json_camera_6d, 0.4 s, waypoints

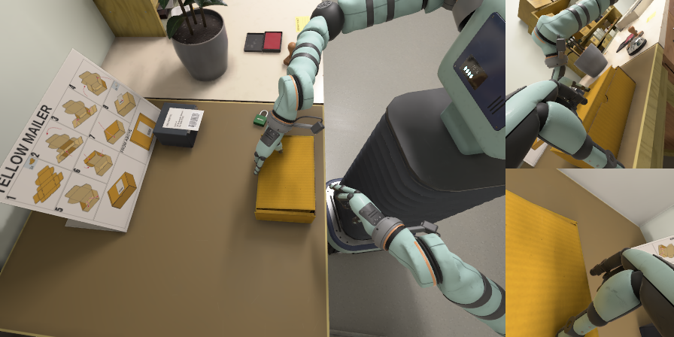R 42 -19 663, 7 43 90, -74 63 -23, 56, tips 12 -8 104, 13 84 105, 6 37 63. L 217 84 587, -19 9 98, 56 82 3, 61, tips 13 11 103, 13 -89 104, 5 -37 62. Base. Camera 680, -7 -43 -90
{"right": {"position": [0.042, -0.019, 0.663], "rotation": [0.666, 0.652, -0.362, -0.742, 0.628, -0.234], "gripper": 0.056, "thumb": [0.012, -0.008, 0.104], "index": [0.013, 0.084, 0.105], "middle": [0.006, 0.037, 0.063]}, "left": {"position": [0.217, 0.084, 0.587], "rotation": [0.803, -0.557, 0.209, 0.564, 0.825, 0.030], "gripper": 0.061, "thumb": [0.013, 0.011, 0.103], "index": [0.013, -0.089, 0.104], "middle": [0.005, -0.037, 0.062]}, "base": [0.000, 0.000, 0.000]}

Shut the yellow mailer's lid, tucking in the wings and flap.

{"right": {"position": [0.043, -0.018, 0.667], "rotation": [0.653, 0.661, -0.370, -0.757, 0.552, -0.349], "gripper": 0.053, "thumb": [0.014, -0.005, 0.105], "index": [0.013, 0.086, 0.105], "middle": [0.006, 0.037, 0.063]}, "left": {"position": [0.224, 0.102, 0.569], "rotation": [0.804, -0.558, 0.206, 0.564, 0.825, 0.029], "gripper": 0.061, "thumb": [0.013, 0.010, 0.103], "index": [0.013, -0.089, 0.103], "middle": [0.005, -0.037, 0.063]}, "base": [0.000, 0.000, 0.000]}
